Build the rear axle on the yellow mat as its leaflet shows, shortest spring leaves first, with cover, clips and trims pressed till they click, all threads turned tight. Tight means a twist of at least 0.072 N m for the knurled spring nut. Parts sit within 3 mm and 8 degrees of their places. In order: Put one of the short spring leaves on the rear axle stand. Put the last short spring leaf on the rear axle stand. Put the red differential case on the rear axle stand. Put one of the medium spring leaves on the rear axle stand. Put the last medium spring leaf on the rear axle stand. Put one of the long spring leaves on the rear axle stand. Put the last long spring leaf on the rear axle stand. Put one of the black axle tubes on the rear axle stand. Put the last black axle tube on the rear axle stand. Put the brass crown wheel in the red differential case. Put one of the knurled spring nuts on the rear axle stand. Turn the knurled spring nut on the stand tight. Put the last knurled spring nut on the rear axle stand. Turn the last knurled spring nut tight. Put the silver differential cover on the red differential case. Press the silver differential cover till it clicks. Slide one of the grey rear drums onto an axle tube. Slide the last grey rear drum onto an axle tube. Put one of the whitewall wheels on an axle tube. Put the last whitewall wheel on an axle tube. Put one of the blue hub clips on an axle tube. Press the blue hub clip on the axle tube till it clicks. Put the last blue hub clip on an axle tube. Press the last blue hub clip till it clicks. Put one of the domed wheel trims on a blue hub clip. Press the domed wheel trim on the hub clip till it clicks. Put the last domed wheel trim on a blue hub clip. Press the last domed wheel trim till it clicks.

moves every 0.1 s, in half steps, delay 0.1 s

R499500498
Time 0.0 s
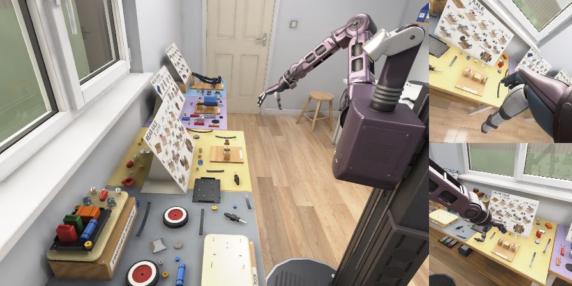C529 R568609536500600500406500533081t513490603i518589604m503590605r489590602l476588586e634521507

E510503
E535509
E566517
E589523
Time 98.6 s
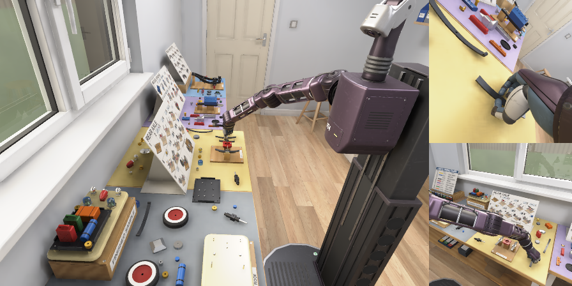C529 R520680582500600501503499600003t515526590i515548591m505536560r492534554l482533549e569596534

Rm500500498r500500498l501500498
Rm500500498r500501498
Rl500501499
R501494498
R501488498
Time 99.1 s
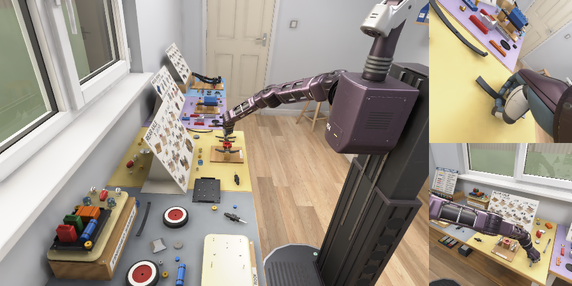C529 R520680582500600500503500600002t515527590i515547592m505536558r492535551l482534546e570596534

R501480498
R503476499
R503472497
R503466499
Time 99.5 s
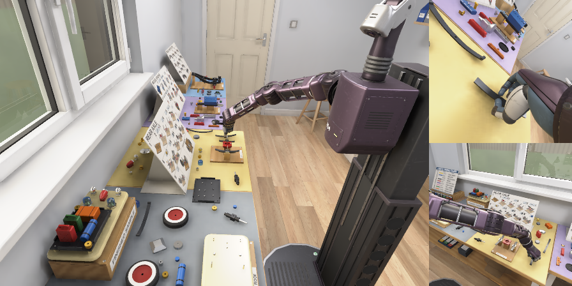C529 R520675582500600501503499600002t515527591i515547592m505536558r492535551l482534546e572592538

R501464498
R501464498
R503476497
hold
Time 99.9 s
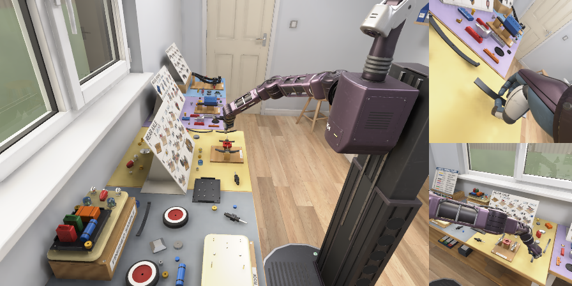C529 R520669582500600501503499600002t515527591i515547592m505536558r492535551l482534546e574587541

R501498498
hold
hold
hold
R503490499e500490500
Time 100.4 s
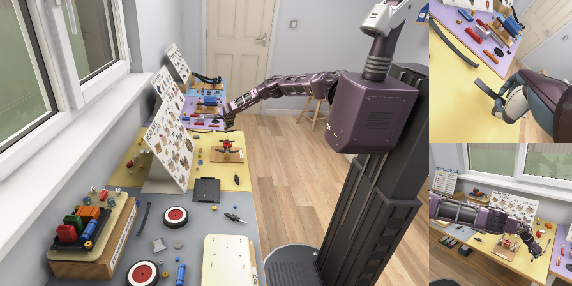C529 R520669582500600501503499600002t515527591i515547592m505536558r492535551l482534546e574587541

R503474499e500474500
R501456498e502460501
R502446496e503454503
R502446496t500503499i500497499e503452503
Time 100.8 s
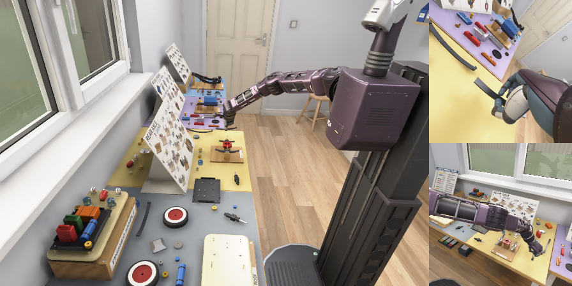C529 R520663582500600501503499600002t515527591i515547592m505536558r492535551l482534546e575579542

R501452498e502456501
R501458498e500460500
R503464499e499466497
R501464498e499464497
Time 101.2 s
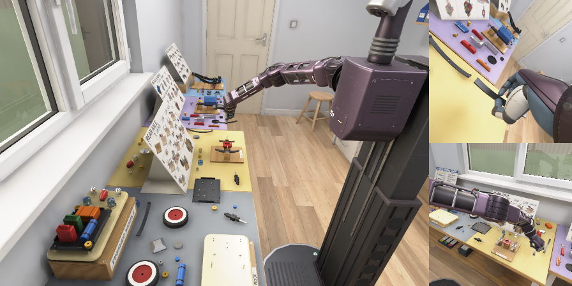C529 R520653582500600501503499600002t514527591i515547592m505536558r492535551l482534546e575570542

R502468496e497468497
R502482496e496480494
hold
R501498498
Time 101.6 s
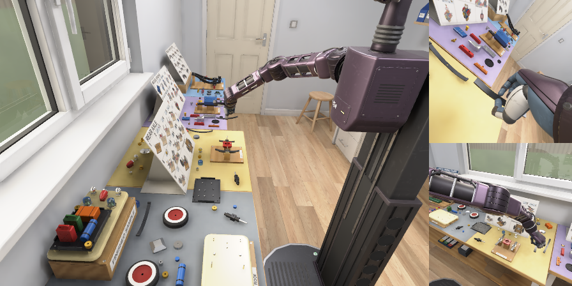C529 R520648582500600500503499600002t514527591i515547592m505536558r492535551l482534546e574566541

hold
hold
R499498482492508499500
R496498461485514494500
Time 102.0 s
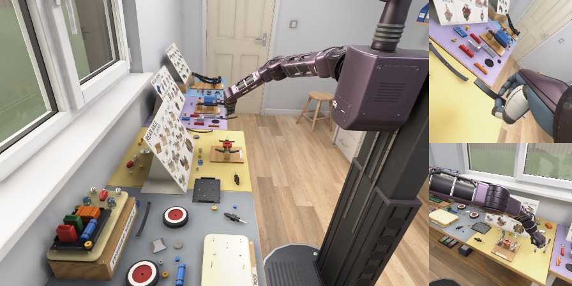C529 R520648582501600500503500600002t514527591i515547592m505536558r492535551l482534546e573566541

R489504432487512490500
R487512407491504490500
R496520391500498500500
R506524389508496512500
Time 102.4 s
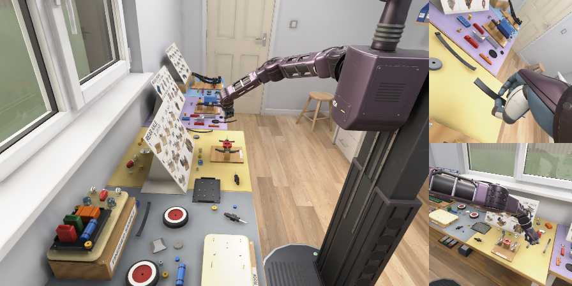C529 R518650566506599492510508599002t514527591i515547592m505536558r492535551l482534546e570567539

R516522411509496515500
R517516437507496514500e505502502
R512508468
R505502489i501496498
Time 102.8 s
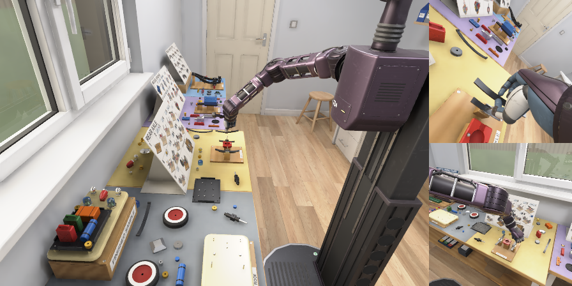C529 R520655550496600498507502600002t514527591i515547592m505536558r492535551l482534546e572567539

hold
hold
R501498498499500502500
R499500497501500503500
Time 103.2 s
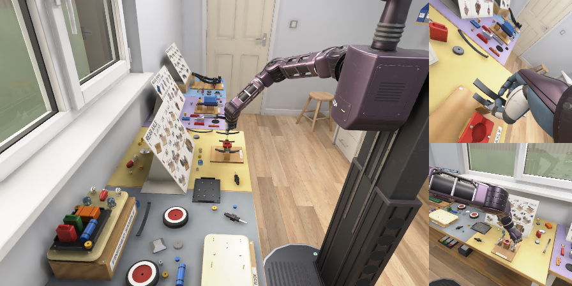C529 R520655550496600498507503600002t514527591i516547592m505536558r492535551l482534546e572567539

R499504497
R499508497502500501500
R501510498
R501510498
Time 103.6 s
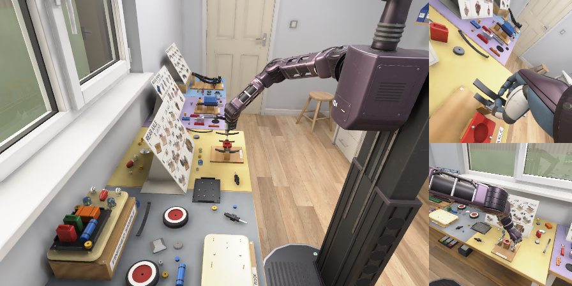C529 R520656549495600498507502600002t514527591i516547592m505536558r492535551l482534546e571569538

R501510498
R501510498
R501510498
R501510498
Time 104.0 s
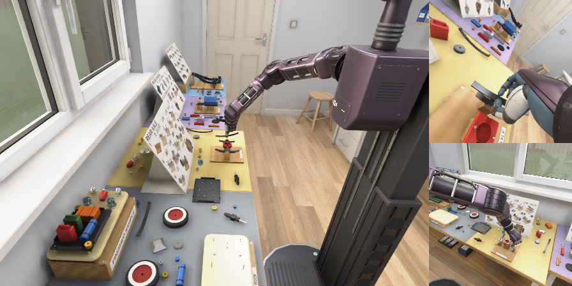C529 R520659549495600499507502600002t514527591i516547592m505536558r492535551l482534546e571570537

R501510498
R501494498
hold
hold
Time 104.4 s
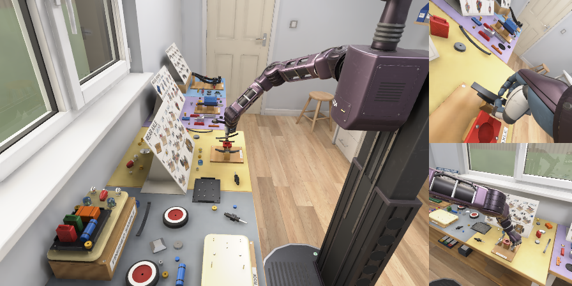C529 R520659549495600499507502600002t514526591i516547592m505536558r492535551l482534546e571570537

hold
hold
hold
R501496498
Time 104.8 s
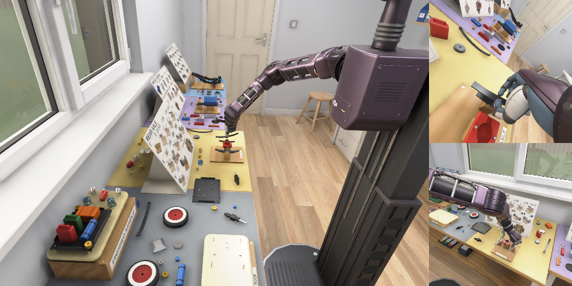C529 R520659549495600499507502600002t514526591i516547592m505536558r492535551l482534546e571570537

R501494498
R501490498
R503488499
R503492499500498500500
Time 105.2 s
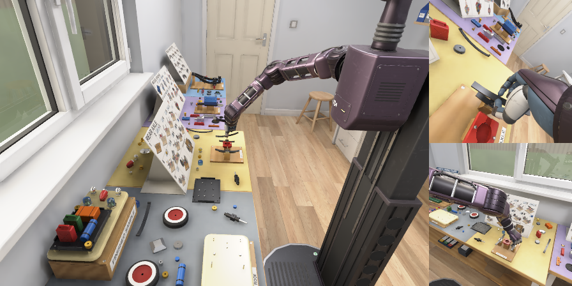C529 R520658549495600499507502600002t514526591i516547592m505536558r492535551l482534546e571569538

R503500499
R501506498
R501510498
R501512498
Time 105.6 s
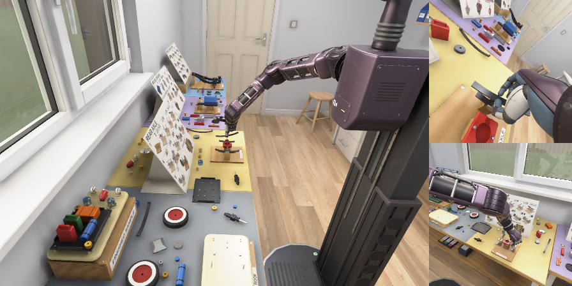C529 R520659550495600498506502600002t514526591i516546592m505536558r492535551l482534546e571570538

R501510498
R501510498
R501510498
R501510498t501504499i500497498
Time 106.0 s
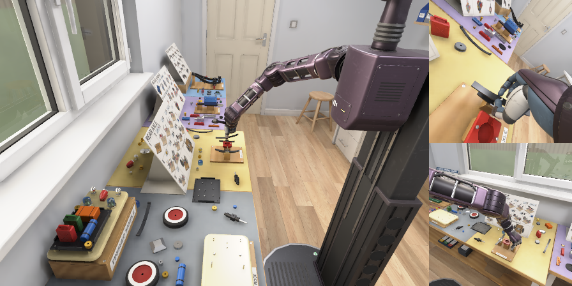C529 R520661550495600498506502600002t514526591i516546592m505536558r492535551l482534546e571572536

R503510499
R503508497
hold
R501498498
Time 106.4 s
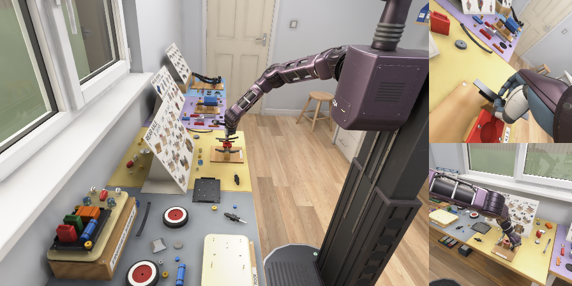C529 R520663549495600498506502600002t515526591i516546592m505536558r492535551l482534546e570573536

hold
hold
Rt500502499i500499499
Rt500499500i500499500
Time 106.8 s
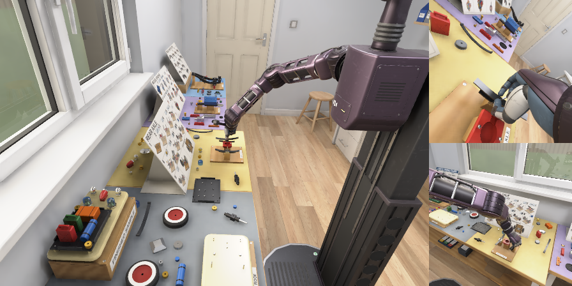C529 R520663549495600498506502600002t515526591i516547592m505536558r492535551l482534546e570573536

Rt500498500i500502500
Rt500495500i499505500
Ri499508500m500500501r500500501l500500501
Rt500499499m500500502r500500502l500499502
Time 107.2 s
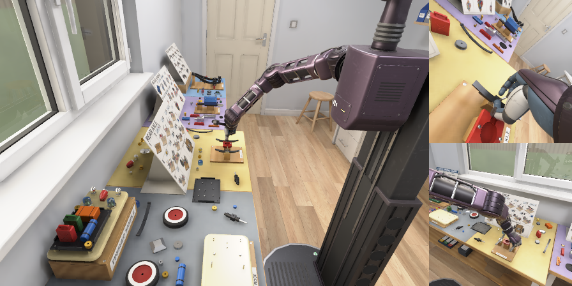C529 R520663549495600498506502600008t515523591i515551592m505536558r492535551l482534547e570573536

Rr500499503l500499502
Rm500500503l500499502
R501490498m500500503
R501472498r500500502l500500501
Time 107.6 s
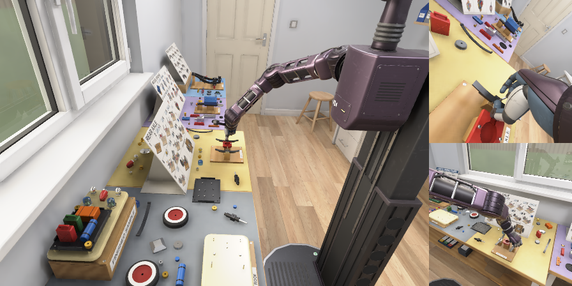C529 R520663549495600498506502600009t515524590i515555592m505536561r492534554l482533549e571573536

R505456498
R512446497
R517450497
R519460497
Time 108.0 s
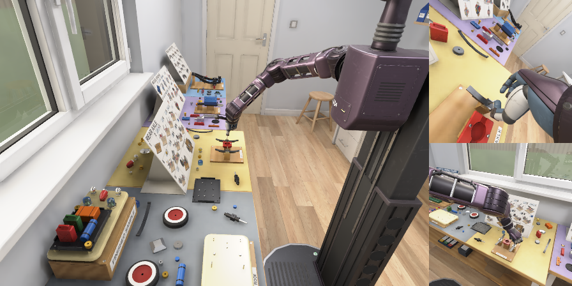C529 R522653549495600499506502600009t515524590i515555592m505536562r492534556l482533550e575567541

R514476498
R508490497
hold
hold
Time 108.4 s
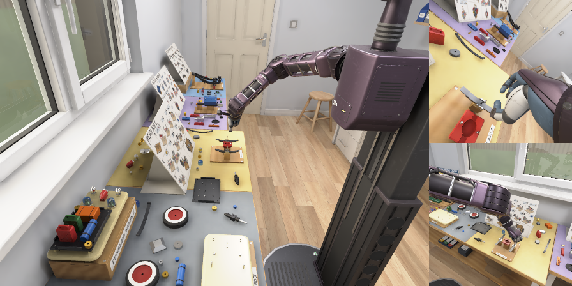C529 R524650549495600499506502600009t515524590i515555592m505536562r492534556l482533550e577565543

hold
B502498500
B509492500
R500500500 B520484500
B530475501
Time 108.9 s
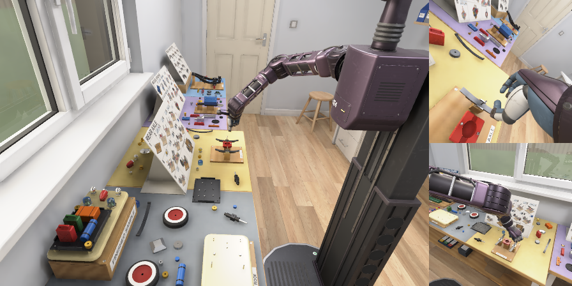C529 R522649551494600499506502600009t515524590i515555592m505536562r492534556l482533550e573565547

B538468501
B543464501
B546461501
B548459501
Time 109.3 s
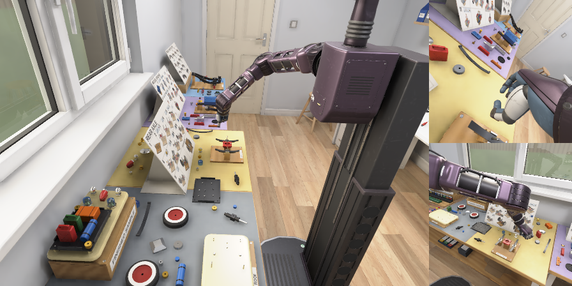C529 R504650566495600498505502600009t515524590i515555592m505536562r492534556l482533550e555565562

B546461501
B543465500
B536470500
B529476501
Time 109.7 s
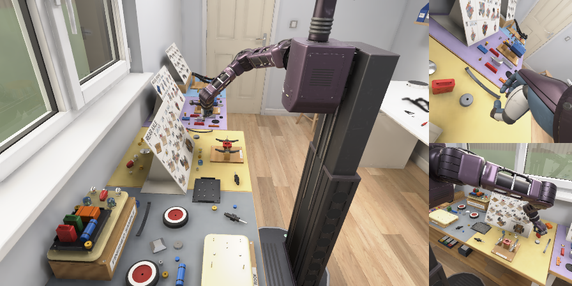C529 R485650583495600498505502600009t515524590i515555592m505536562r492534556l482533550e536565578

B519484501
B509492500
hold
hold
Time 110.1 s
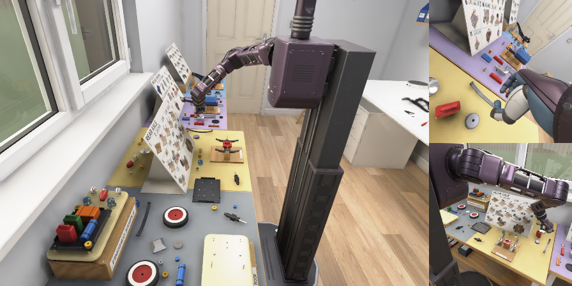C529 R478650588495600498505502600009t515524590i515555592m505536562r492534556l482533550e531565582

hold
hold
R506524511t499497500i499503500
R515544520
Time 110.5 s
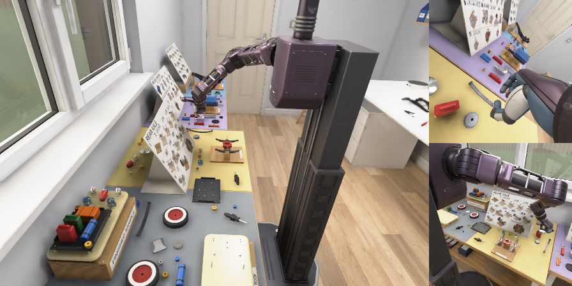C529 R478650588495600498505502600009t515524590i514555592m505536562r492534556l482533550e531565582

R524560530501504498500i500503500
R527564537502508496500
R530552531502510495500
R529536519501510492500
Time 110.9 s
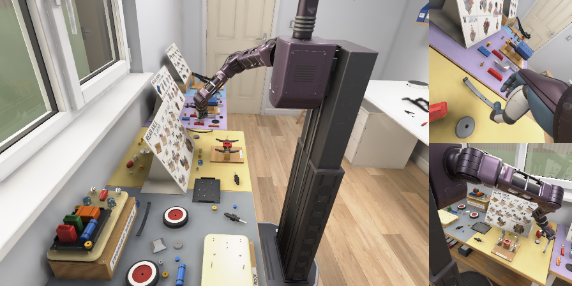C529 R483663595497600499509501600014t514521590i514558592m505536562r492534556l482533550e531572579

R518516508502506495500
R508504501
hold
hold
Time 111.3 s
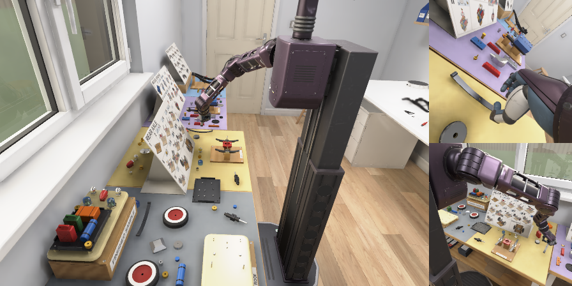C529 R487666597500600500513500599014t514521590i514558592m505536562r492534556l482533550e531574578

R485516500
R471536502
R471544500500502500500
R480542500
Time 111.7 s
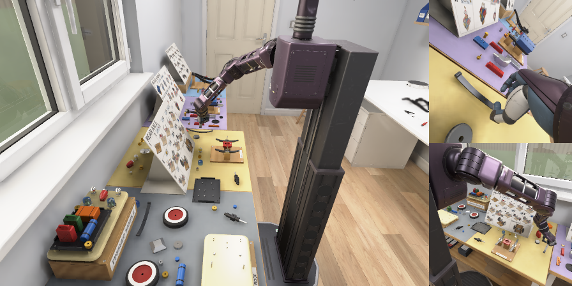C529 R483672598500600500513500599014t514521590i514558592m505536562r492534556l482533550e526580572

R489538500
R499534497
R501518498
R501506498
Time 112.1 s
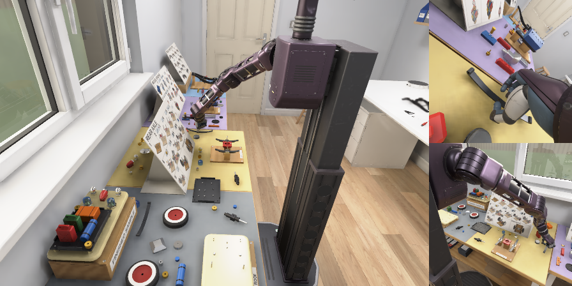C529 R481680598500600500514500599014t514521590i514558592m505536562r492534556l482533550e524587565

hold
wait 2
R503498499
R503500499
hold
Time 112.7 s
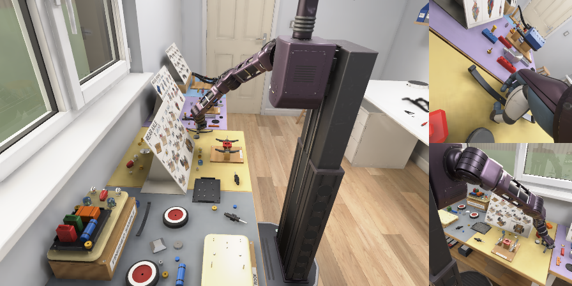C529 R481680598500600500514500599014t514521590i514558592m505536562r492534556l482533550e524587564

R501500498t500505500i500495500
hold
Rt501504500i501495500
Rt501502500i501495500
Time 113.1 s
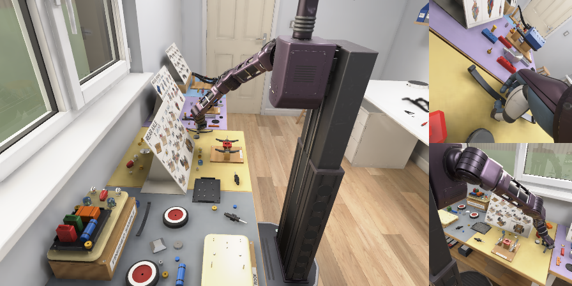C529 R481680598500600500514500599007t514525590i515554592m505536562r492534556l482533550e524587564

Ri501495500
Rt500502500i500495500
Rt500502500i500495500
Rt500503500i500495500
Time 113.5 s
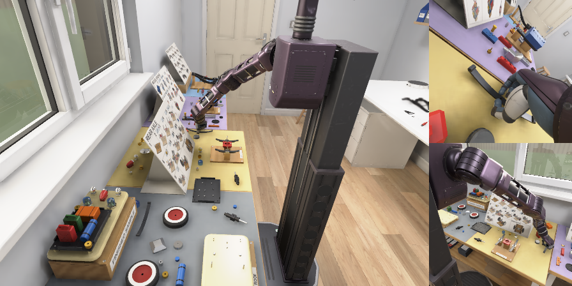C529 R481680598500600500514500599003t515527591i515548592m505536562r492534556l482533550e524587564

Rt500499500i500499500
Rt500501499i500498499m500500499r500500498l500500499
R502502496m500500498l501500498
Rt500504499i500497499m500500497r500500497
Rl500501498
Rt500503499m500500498r500500498
Rm500500498
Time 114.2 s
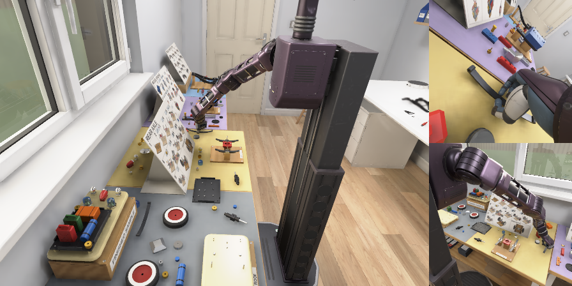C529 R481680598500600500514500599002t515527591i515548592m506536558r492534552l482534547e524587564

R501500498r499501499
R501494498
R501488498
R501482498
R501476498
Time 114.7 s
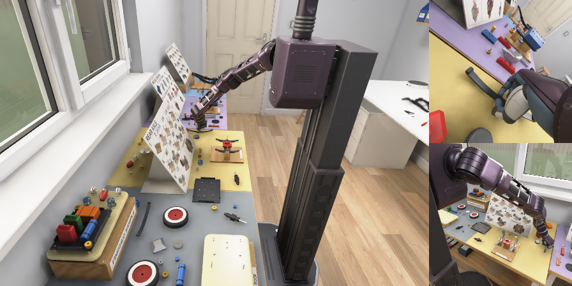C529 R481678598500600500514500599002t514527591i515547592m506536558r491534552l482534547e524585566

R501470498
R501468498
R503464499
R501464498
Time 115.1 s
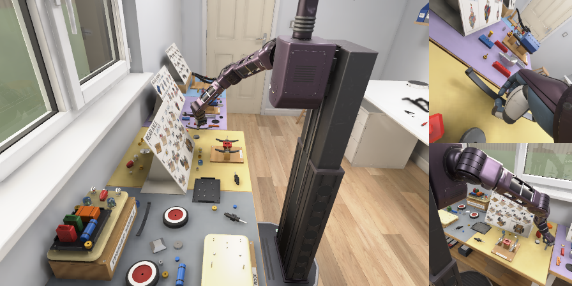C529 R481672598500600500514500599002t514527591i515547592m506536558r491534552l482534547e526580572

R501476498
hold
hold
hold
R507480490500486500500
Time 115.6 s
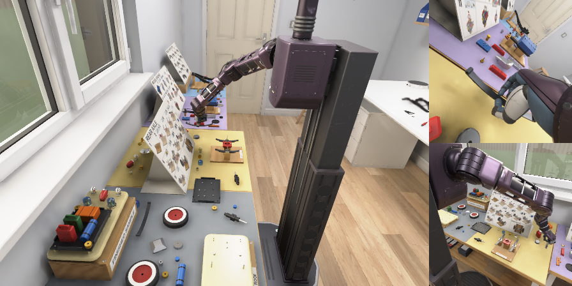C529 R481669598500600500514500599002t514527591i515547592m506536558r491534552l482534547e527578574

R514456480502468501500
R520436470503452499500
R525424463503442499500i501496498r500500499l501500499
R530418459503434499500
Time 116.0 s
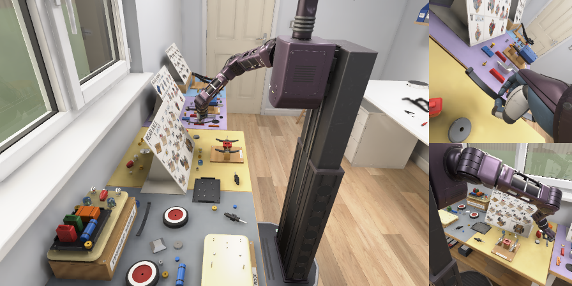C529 R484659593500600502488499599002t514527591i515547592m506536558r491534551l482534547e536567584

R532418458501430498500
R532424458500428496500
R532430458500428496500
R532436458500428496500
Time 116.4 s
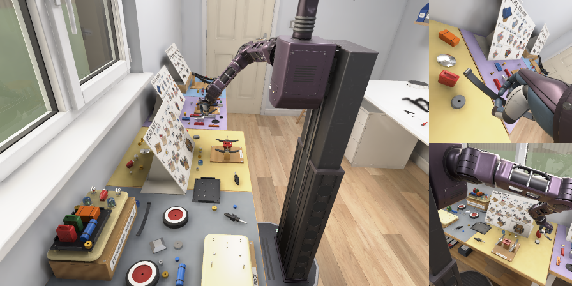C529 R490643585501600503441498581002t514527591i516547592m506536558r491534551l482534546e552556592

R532442458498428495500
R532448459498428495500
R533452460498430495500
R533460460496430494500
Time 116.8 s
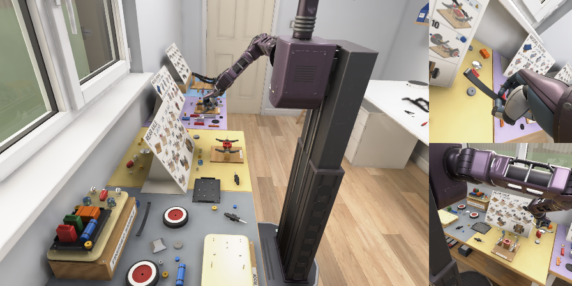C529 R497631577503600504409501541002t514527591i516547592m506536558r491534551l482534546e567547595

R533466460494428493500e556472501
R533474460494428495500e547478497
R532478459493428497500
R531488461495430498500
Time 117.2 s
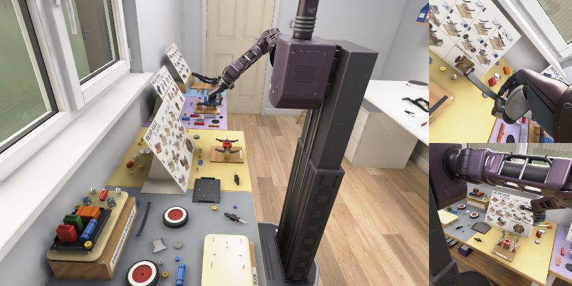C529 R505624568505600502401505490002t514527591i516547592m506536558r491534551l482534546e576541594

R530496463495432498500
R527504464495434498500
R527514464494434499500
R527526464493432501500
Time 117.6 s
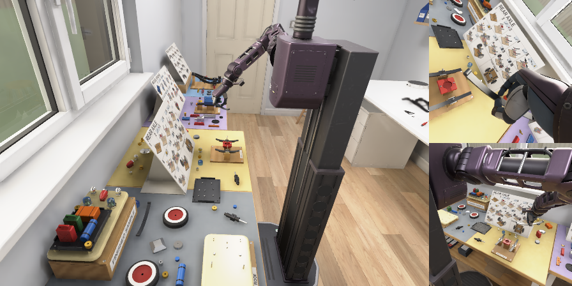C529 R511624561506600502417506444002t514527591i516547592m506536558r491534551l482534546e575538594

R528538462493430501500
R526556461495430502500
R527574464495430502500
R526586468497436503500
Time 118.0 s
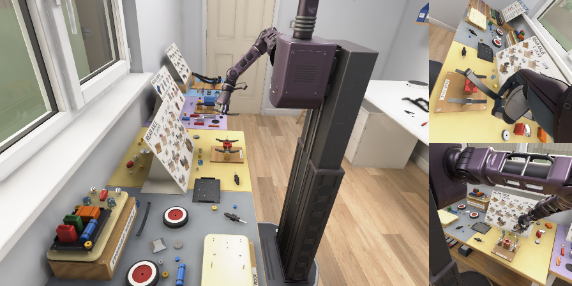C529 R517634553504600500455502411002t514527591i516547592m506536558r491534551l482534546e567547595

R523594473499444502500
R518582480499458502500
R510560487499474502500
R506534492502486501500
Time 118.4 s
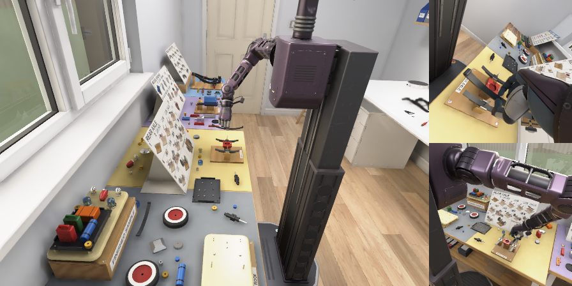C529 R521652549503600499489499401002t514527591i516547592m506536558r491534551l482534546e556558592

R502512495502494501500
R501500498
hold
hold
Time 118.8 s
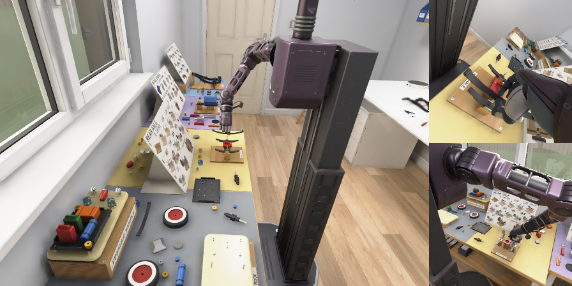C529 R522655548503600500494500400002t514527591i516547592m506536557r491534551l482534546e556560592

R498500499503502499500
R496504498503504497500
R498508499
R501510498
